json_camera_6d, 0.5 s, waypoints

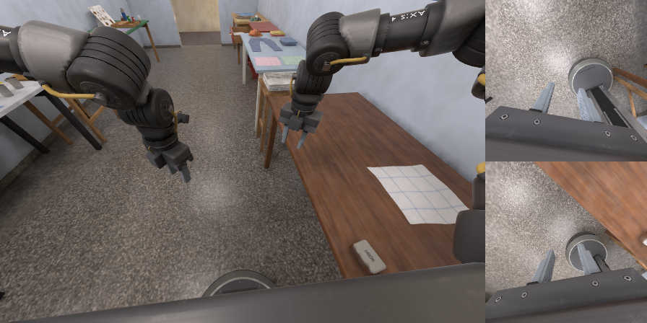R 168 -68 549, -1 66 75, 85 41 -35, 44. L -179 35 460, 0 66 75, 84 40 -35, 45. Base. Head -6 49. Camera 712, 0 -66 -75
{"right": {"position": [0.168, -0.068, 0.549], "rotation": [0.534, -0.635, 0.558, 0.845, 0.406, -0.347], "gripper": 0.044}, "left": {"position": [-0.179, 0.035, 0.460], "rotation": [0.537, -0.636, 0.555, 0.844, 0.404, -0.353], "gripper": 0.045}, "base": [0.000, 0.000, 0.000], "head": [-0.099, 0.851]}

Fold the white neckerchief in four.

{"right": {"position": [0.170, -0.068, 0.552], "rotation": [0.537, -0.632, 0.559, 0.844, 0.408, -0.349], "gripper": 0.044}, "left": {"position": [-0.178, 0.034, 0.462], "rotation": [0.538, -0.633, 0.556, 0.843, 0.401, -0.360], "gripper": 0.045}, "base": [0.033, -0.002, -0.133], "head": [-0.099, 0.851]}
